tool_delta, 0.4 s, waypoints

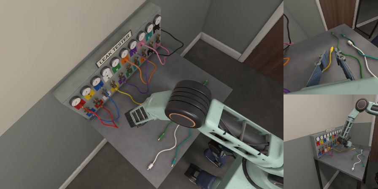R 85 870 315, 66 56 50, 60 0 -80, 29. Base. Camera 938, -9 93 36, 100 10 0

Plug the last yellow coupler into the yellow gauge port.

R507494537471500519500 B500500500
